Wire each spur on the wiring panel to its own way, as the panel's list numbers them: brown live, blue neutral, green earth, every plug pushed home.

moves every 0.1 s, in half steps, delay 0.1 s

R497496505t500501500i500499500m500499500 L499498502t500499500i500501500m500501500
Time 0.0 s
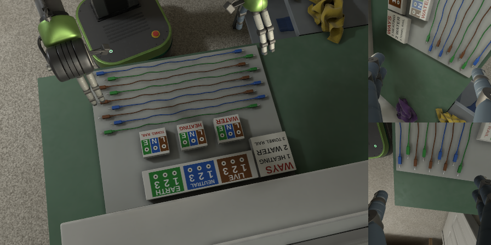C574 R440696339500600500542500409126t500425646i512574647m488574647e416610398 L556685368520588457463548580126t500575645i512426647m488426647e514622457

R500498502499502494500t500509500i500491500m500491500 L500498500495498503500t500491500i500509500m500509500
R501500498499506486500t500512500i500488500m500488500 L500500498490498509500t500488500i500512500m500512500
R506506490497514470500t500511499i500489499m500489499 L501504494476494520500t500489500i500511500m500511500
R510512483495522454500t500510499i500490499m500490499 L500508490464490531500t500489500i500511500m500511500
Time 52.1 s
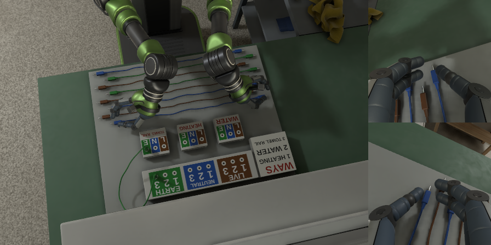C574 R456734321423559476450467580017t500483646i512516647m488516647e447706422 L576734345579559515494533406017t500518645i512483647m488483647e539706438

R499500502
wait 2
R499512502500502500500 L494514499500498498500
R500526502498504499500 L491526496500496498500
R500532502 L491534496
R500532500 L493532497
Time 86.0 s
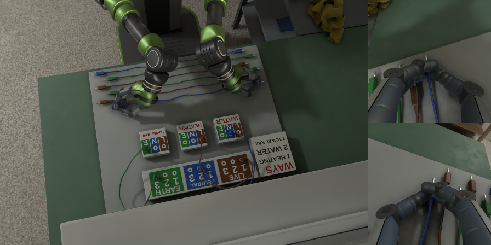C574 R454741334421559485459467585000t500495642i512497641m488512647e443709429 L572741357579559517496533406000t500506642i512504641m488488646e539709450

R503464503t500523486i500489493m500471484 L496462501t500478487i500510494m500528485
R503462503t500518491i500493496m500475488 L494462501t500483491i500506497m500524488
R502470501t500512495i500497499m500479491 L496470501t500488495i500502499m500520491
Rt500511495i500497499m500481491 Lt500489496i500502499m500519491
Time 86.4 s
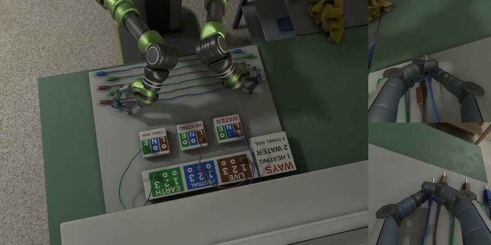C574 R454736334421559485459467585000t500494643i512498642m488512647e444709429 L571736357579559517496533406000t500507642i512503641m488489646e539709449

hold
hold
hold
R503486497496506491500 L499486496491494506500
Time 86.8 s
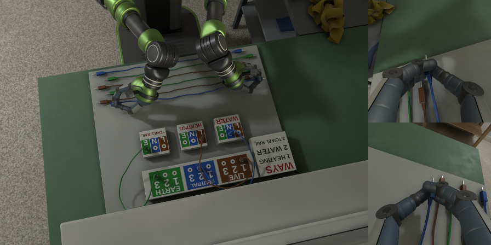C574 R455734334421559485459467585000t500493643i512499643m488512647e444708428 L571734357579559517496533406000t500508644i512502642m488489647e539709449

R507472494490514482500 L496472491482488512500
R511454487483522469500 L494454485472478523500
R514442482478528460500 L493442479466472528500
R515436478477532452500 L494436473459466534500
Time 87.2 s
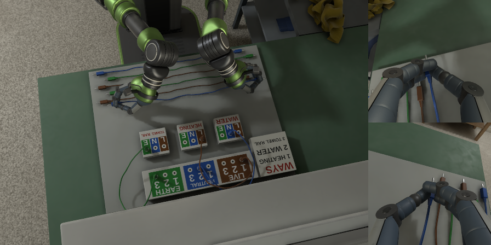C574 R456730332426566487463476590000t500493643i512499643m488512647e445708426 L570730355573566516500524403000t500508644i512502642m488489647e539708446

R518434471474536449500t500512495m500480490 L494434464455464537500
R521436464473536447500 L494438458454464539500
R523440456473536445500 L495440450454464539500
R525444449475536444500 L496446446454464541500
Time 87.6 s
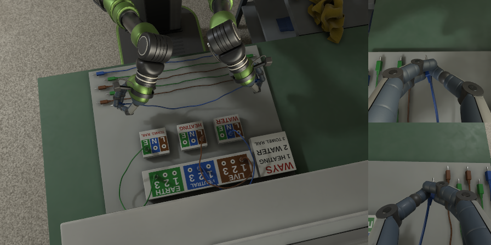C574 R460721328445583489477498597000t500493644i512499643m488512647e447706420 L569721349555583511517502401000t500508644i512502642m488489647e540707440

R525448447475536444500 L497446441454464541500
R526450445475536444500 L496450439454464541500
R526450445472536443500 L496450439454466541500
R526452445472536443500 L496452439452466542500i500504498m500520490
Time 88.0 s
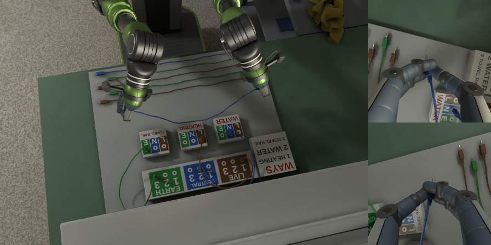C574 R464713319469594485498515599000t500493644i512499643m488512647e448704413 L568713340534594498537485408000t500508644i512502642m488489647e542704432

R526456445474534442500t500514493i500494497m500478489 L496454437452466542500
R526460443474534442500i500495497 L496460437453466544500
R528466442474532442500t500512495i500496498m500480490 L497464435453468544500
R527470440474532440500 L497470433453468546500
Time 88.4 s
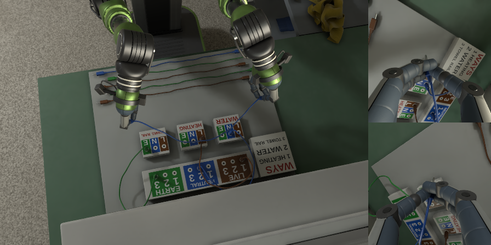C574 R469707310495597475523526594000t500493644i512499643m488512647e448702408 L567707329514597478558474423000t500508644i512502642m488489646e544702428

R529472440476530440500t500514494i500495497m500478489 L495472433455470545500
R532474441476530440500t500514494 L492474432455470545500t500486494i500505498m500522489
R534478445477528444500t500512495i500496498m500480490 L488476431457472543500t500488495i500504498m500521490
R548486458480522449500 L473480428461480538500
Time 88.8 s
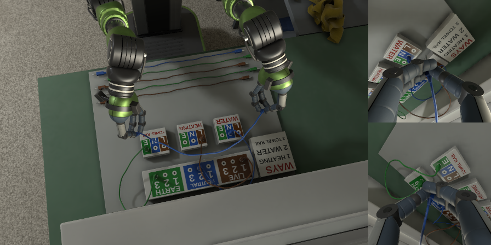C574 R474703301517591463544526586000t500493644i512499643m488512647e447701407 L566703319498591459574474438000t500508644i512502642m488489646e546701426

R562496475484514458500 L454484426468490532500
R586508501489504472500 L429490422478502521500
R603518521494496483500 L407496417487512513500
R617526537498488490500 L390500415493520506500
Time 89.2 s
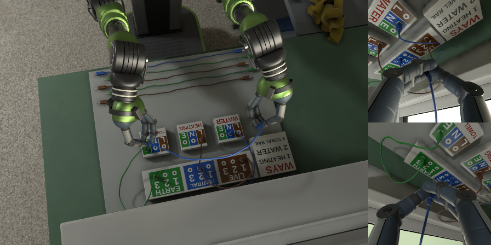C574 R485702296535580452558521579000t500493645i512499643m488512647e448702408 L558700305485580442583478448000t500508644i512502642m488489646e545699422

R623532543499484494500 L382504414497524503500t500486493i500505497m500522488
R619536544500484498500 L385508420498524500500t500482491i500508495m500525486
R610538540500484498500 L395516428498522500500t500479488i500511493m500528484
R586544534 L418532445498518500500t500476485i500513492m500530482
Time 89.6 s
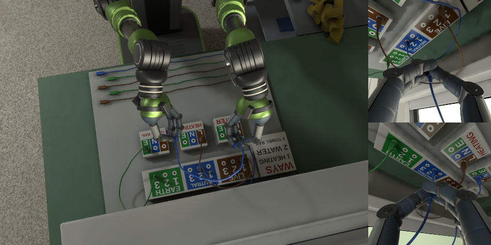C574 R504707302541579454553520583000t500493645i512499643m488512647e453702411 L540701292477579443576479439000t500508644i512503642m488489646e540694413

R559548525500490500500 L442550462498514500500t500473483i500515491m500533480
R535554517 L466568479t500471480i500517489m500535477
R516558509m500479489 L484580491t500475485i500513492m500532480
R505560505 L494586499t500481490i500508495m500529484
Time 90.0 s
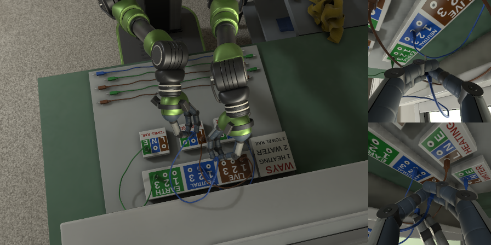C574 R514715305543579457549520585000t500493645i512499643m488512647e453703413 L531709285473579445572478434000t500506643i512505641m488489646e538693412

R500558502 L499586502t500487494i500504498m500525487
R499552502 L499578502t500491497i500501500m500521489
R499544502 L500568502t500490496i500501499
R499532502 L500548502
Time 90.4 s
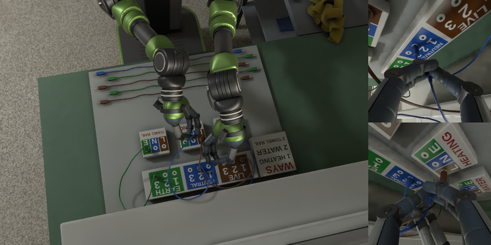C574 R514723305543579457548520585000t500493645i512499643m488511646e453703415 L530721285472578445572478434000t500508644i512504642m488489646e538694413

L500528502
R500508502 L500514502
hold
hold
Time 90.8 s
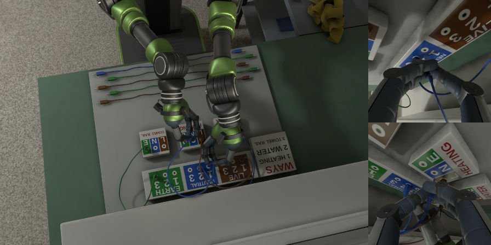C574 R514727305543579457548520585000t500493645i512499643m488511646e452704416 L530727285472578444572478434000t500509645i512503642m488490646e538695414

hold
hold
R496504501 L503500503
R494508499 L505504505
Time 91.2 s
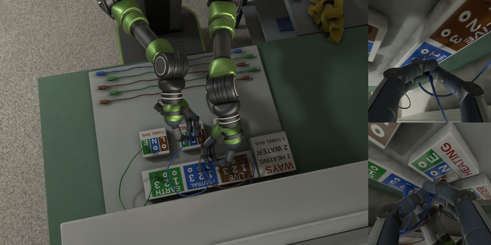C574 R514727305543579457548520585000t500493645i512499643m488511646e452704416 L530728285472578444572478434000t500509645i512503642m488490646e538695414

R494512499 L505506505
R496510501 L503508503
R499510502 L500508502
R500508502 L499508502500500498500
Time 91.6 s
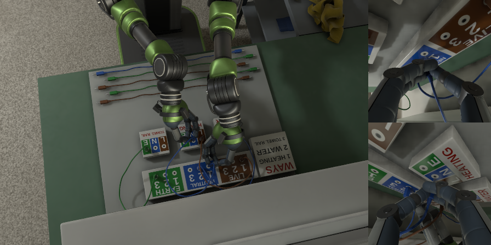C574 R513729305543579457548520585000t500493645i512499643m488511646e452704416 L531729285472578445572478434000t500509645i512503642m488490646e538695415

R500508502 L496508501
R502508501 L494508501
hold
hold
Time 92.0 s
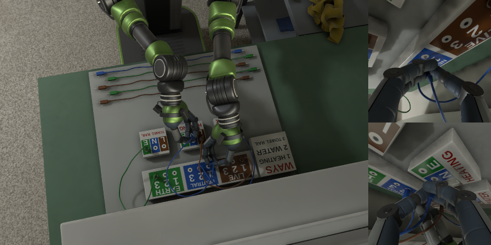C574 R513730305543579457548520585000t500492645i512499643m488511646e451704416 L531730285473579444572478434000t500509645i512503642m488490646e538695415

Rt500515492i500493496m500476487
Rt500519490i500490494m500473485 Lt500486493i500504498m500522488
Rt500523487i500488492m500471483 Lt500482491i500507496m500525486
Rt500526484i500486490m500468480 Lt500479488i500509494m500528484
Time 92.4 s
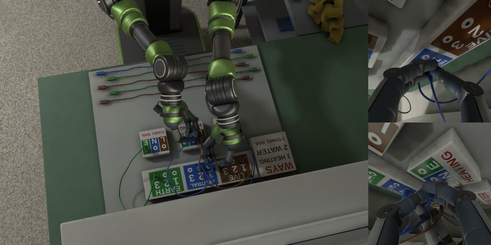C574 R514731305543579457548520585000t500493644i512498642m488511646e452704416 L531731285473579444571478434000t500508645i512503642m488490646e538695415

R500502502t500530479i500483488m500465476 Lt500474484i500513491m500532480
R502506501t500529480 L498504500t500471481i500515490m500534478
R503510503t500529481m500464476 L498508500t500470481i500516490m500535477
R503516503t500528482 L498514500t500471481m500536476
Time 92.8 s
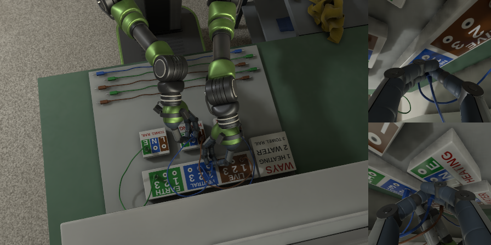C574 R514731305544579457548520585000t500494643i512496641m488512646e452704416 L530731285473579444572478434000t500507643i512505640m488489646e538695414

R500522502 L500520500
R500528502 L500524500
R500530500 L500528500
R498534500 L502532500
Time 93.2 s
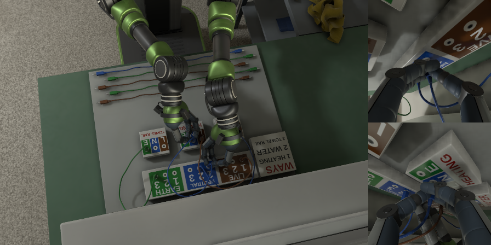C574 R514732305544578456548521585000t500494643i512496641m488512646e452704416 L530732285473578444572477434000t500507643i512506640m488489646e538695414

R498536499 L502534500
Rt500532476m500469483 L503530497
Lt500468476m500531483
R498518500 L504518499
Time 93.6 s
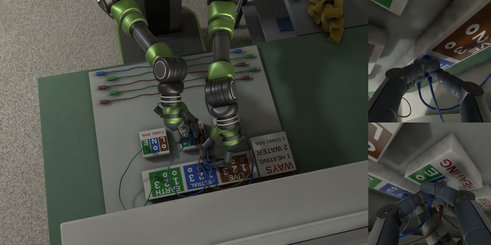C574 R514734305544578456548521585000t500495643i512496641m488512646e451704416 L530734285473578443572477434000t500506643i512506640m488489646e538694414

R498510500 L502508501
R499508502
R499508502 L501506504
hold
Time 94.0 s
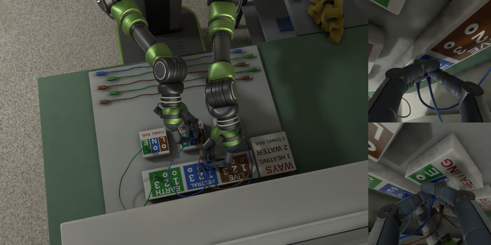C574 R514734305544578456548520585000t500496642i512496641m488513646e451704416 L531734285473578444571477434000t500505642i512506640m488488646e538694414

hold
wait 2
R499504502t500523485i500488493m500474488 L500502502t500477485i500511493m500526488
R498500500t500508496i500496498m500490497 L501498504t500492496i500504498m500509497
R499498502t500499500i500501500m500501500 L501496504t500501500i500499500m500499500
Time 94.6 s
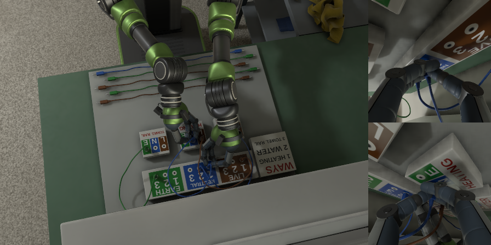C574 R514734305544579456548520585000t500496642i512496641m488513647e451704416 L531734285473578444572478434000t500505642i512506640m488488647e538694414

R497498503t500498500i500502500m500502500 L501496504t500501500i500498500m500498500
R497496505m500502499 L501494506t500500499i500498500m500498500
R496490507t500502499i500500499m500499499 L500490508t500497499i500501500m500501499
R494484510t500497500i500507501m500503499 L502484510t500502500i500494501m500497499
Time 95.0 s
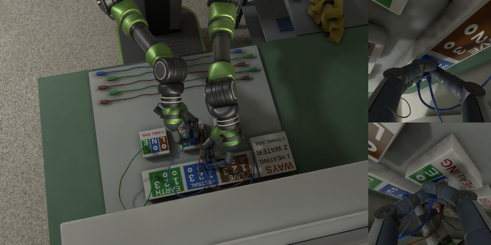C574 R513734305543579457548520585000t500493643i512498641m488517647e451704417 L531733285473579445572478434000t500508643i512504640m488484647e538695415

R492478510t500493502i500513504m500503500 L503478512t500506501i500485504m500496499
R488472511t500491502i500515505 L506472515t500508502i500482505m500497500
R485464514500500502500t500493502i500512504m500499500 L510464518t500507502i500485505m500501500
R477448516501498504500i500507502m500498500 L516448523501500498500
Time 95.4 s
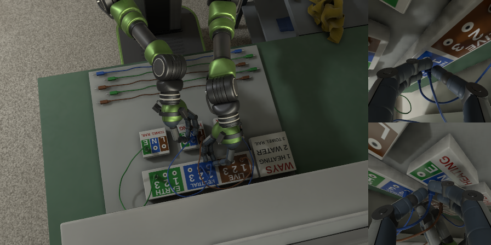C574 R512730306543579457548520585012t500486644i512510645m488519647e450705418 L531730287473579444572478434011t500514644i512490644m488482646e538696416

R469432517502498508500t500498501i500504501 L523430528504502493500t500502501i500496501
R453418519504494516500 L531418538509506486500i500498501
R437414523506492525500 L540414550513510478500
R418426527507486537500t500499500 L549426569519514469500
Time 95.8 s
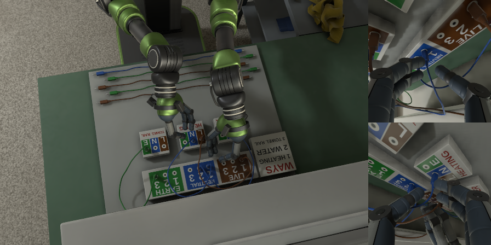C574 R507720309540582458546522586016t500483645i512515646m488517646e450705417 L535720291476581447570476432016t500517645i512484646m488484646e540697418

R403442533509482549500 L555440586525518459500
R390460538513478558500 L558458601532520452500
R382472542515476564500 L559468612537522446500
R380478542515474566500 L560478616538524444500
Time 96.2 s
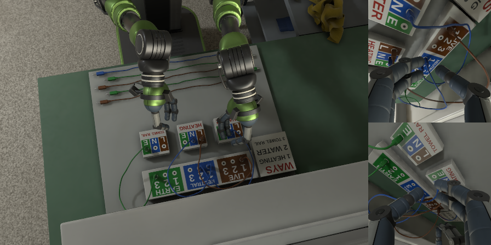C574 R491711314521592466531527591017t500482645i512516646m488517646e448705416 L544711305490591460557472423016t500517645i512484647m488484646e541699421

R381484544516472568500 L558484618540526442500
R387490543518472568500 L553490615540526443500
R395498545520472567500 L546500612540526443500
R409512543521470565500 L535512607543528445500
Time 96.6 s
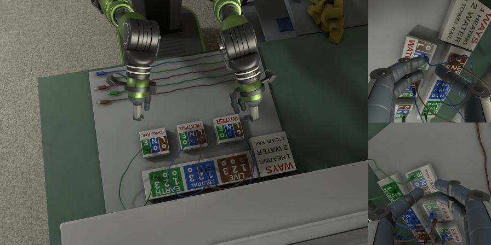C574 R475709320495596474510526596017t500482645i512516646m488517646e447705417 L553709321512596477540474412016t500517645i512484647m488484646e540701425

R422524543523470564500 L526526603545528446500
R432536544525468562500 L516534597548528450500
R439542545527468562500 L511542594548528450500
R440546545527468562500 L509544592548528452500
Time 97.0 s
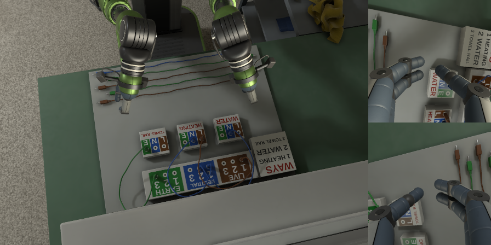C574 R459713328462591483484512598017t500482645i512516646m488517646e444707423 L559713339541591497518489402016t500517645i512484647m488484646e538705435

R442546544527468562500 L507548593546530452500
R444548544526468560500 L507548591546528452500
R448550543526468558500 L507552585543528455500
R455556535524472550500 L506558570538524460500
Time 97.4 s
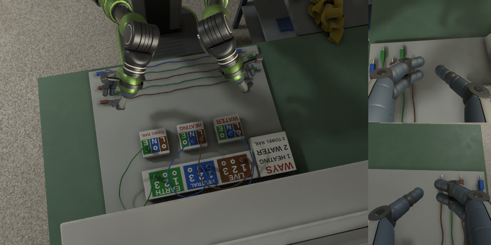C574 R450720334437576486467490594017t500482645i512516646m488517646e441709430 L560720353564576510502511401016t500517645i512484647m488484646e537708446

R466562528520476543500 L504564554534520468500
R477562518515482531500 L504562534525514476500
R490556510511488522500 L500558518519510483500
R495542505507492513500 L500544508
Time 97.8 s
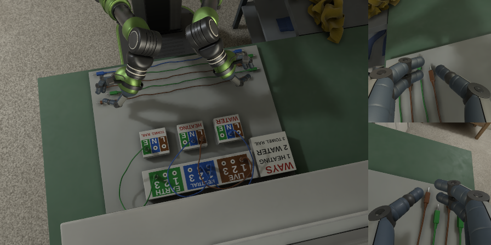C574 R445728338424563485460473588017t500482645i512516646m488517646e439710435 L561728361576563515496528404016t500517645i512484647m488484646e538709452

R499528502504496507500 L499528504505504495500
hold
hold
hold
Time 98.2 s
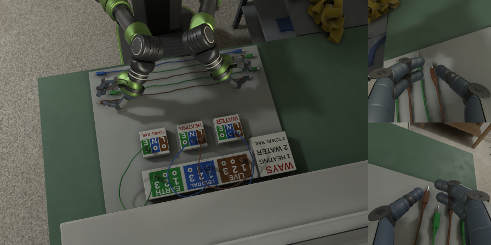C574 R444734339421559484459467585017t500482645i512516646m488517646e438710436 L562734362579559515494532406016t500517645i512484647m488484646e538709453

R500500502
hold
L500500502
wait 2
R500512502 L502514500502498501500
R500526502502498500500 L502528500
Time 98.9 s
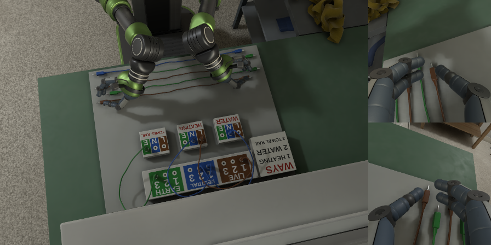C574 R444734339421559484459467585017t500482645i512516646m488517646e438710436 L562734362579559515494532406016t500517645i512484647m488484646e538710453

R500534502 L502534500
R499532502 L500532502
R499526502 L500526502
R499520502 L500520502
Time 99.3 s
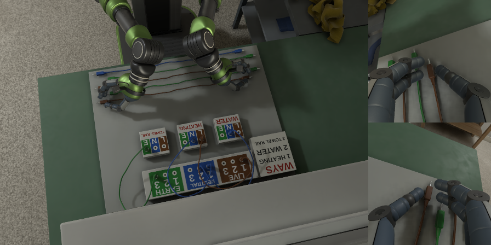C574 R444740339421559484459467585017t500482645i512516646m488517646e438710437 L562739362579559517495533406016t500517645i512484647m488484646e538709453

R500514502 L500514502
R500510502 L500510502
Lt500501500
hold
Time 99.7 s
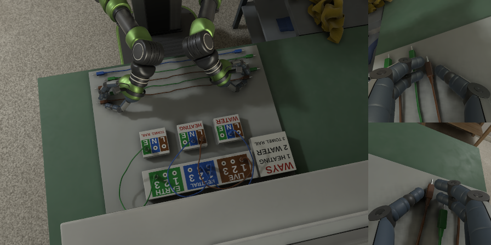C574 R444741338421559484458467585016t500483645i512516646m488517646e438710437 L562741362579559516495533406015t500516645i512484647m488484646e538709453

Rt500499501
Rt500502501i500497500m500496500 Lt500498501i500504500m500503500
Rt500503501i500496501m500495500 Lt500497501i500505500m500504500
Rt500504500m500495500 Lt500497501i500505500m500504500
Rt500505500i500495500m500495500 Lt500496500i500505500m500504500
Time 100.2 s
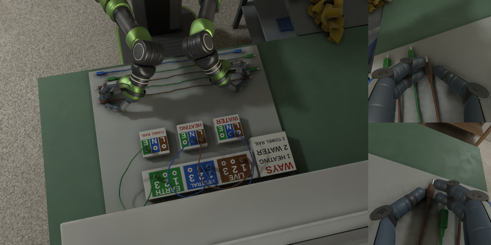C574 R444741338421559484458468585011t500485645i512513647m488513647e438710437 L562741361579559516495532406010t500514645i512487647m488486646e538709453

Rt500505500i500494500m500495500 Lt500495500i500505500m500504500
Rt500505500i500494500m500495500 Lt500495500i500505500m500505500
Rt500499500i500494500m500501500 Lt500499500i500501500m500500501
Rt500514493i500490495m500489495 Lt500485492i500511494m500510495
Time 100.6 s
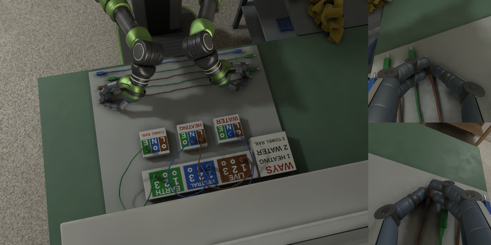C574 R444741338421559484458467585003t500488646i512507647m488510647e438710437 L562741362579559516495533406003t500512646i512493647m488490646e538709453

Rt500528482i500481488m500478488 Lt500472482i500521488m500521489
Rt500536473i500475482m500469482 Lt500465474i500527483m500530483
Rt500532477i500480486m500468481 Lt500469477i500520487m500531482
R499498504t500529480i500482489m500467481 L499498504t500471479m500532481
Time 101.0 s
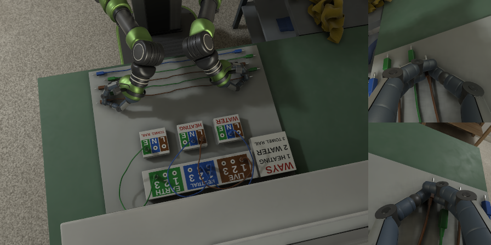C574 R444741338421559484458467585000t500494642i512498642m488512646e438710437 L562741362579559516495533406000t500506642i512503641m488489646e538709453

R499490504m500466480 L499492504t500472480i500516489
R499480504i500484489 L497482505
R501470504t500527482i500485490m500467481 L497470503t500473482i500515490m500531482
R503464503t500522487i500489493m500471484 L496464501t500478487i500511493m500527485
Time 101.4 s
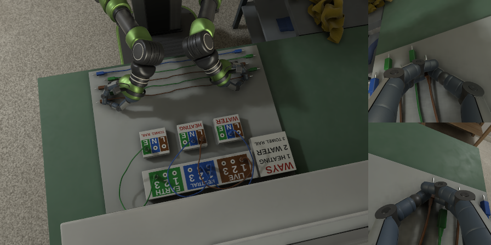C574 R444740339421559484458467585000t500494642i512496641m488512647e438710437 L562740362579559516495533406000t500506642i512504641m488488646e538710453

R505462503t500517492i500493496m500475488 L496462499t500483491i500507496m500523488
R504472501t500512495i500497498m500480490 L496470499t500489495i500503499m500519491
R502482501t500511496i500498499m500481491 L498482500t500490496i500502499m500518492
Rt500512495
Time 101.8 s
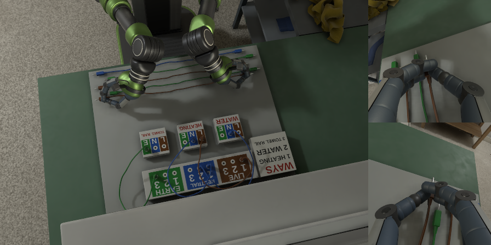C574 R445735339421559484458467585000t500493643i512498642m488512647e438710436 L561735362579559516495533406000t500507643i512502642m488488646e538709452

hold
hold
hold
R503486497494506491500 L499486496491492506500
R506472492490512482500 L498472490482484512500
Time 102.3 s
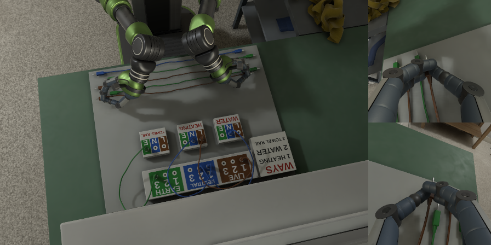C574 R445734339421559484458467585000t500493644i512499643m488512647e438710436 L561734362579559516495533406000t500508643i512502642m488488646e538709452

R513454485483522469500 L496454482472476523500
R516442480478526460500 L495442477466470528500
R520436473477532452500 L497436470459464534500
R527434467476532448500 L502434463455462537500
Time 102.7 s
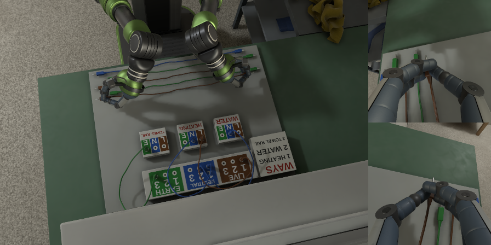C574 R447728336430570487464481591000t500493644i512499643m488512647e440709432 L560728359569570517504519402000t500508643i512502642m488488646e537708447

R536436459475534444500 L508436455454460539500
R545440453475534444500 L516440447454460539500
R551446447475534444500 L521444442454460539500i500504498m500519491
R553448445475534444500 L524448437454460539500
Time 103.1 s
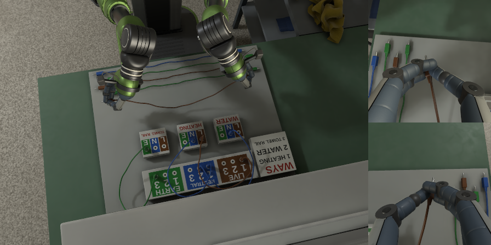C574 R453719330451586487479503598000t500493644i512499643m488512647e443707423 L561719351549586510524498403000t500508643i512502642m488488646e538707440

R556450442474532442500t500511495m500480490 L526450436452460540500
R556450442476532442500 L526450436452460540500t500486494i500506497m500520490
R556454440476532442500 L528452436452462540500t500483491i500508495m500523488
R556456440476532442500 L528454434452462540500t500479489i500511494m500526486
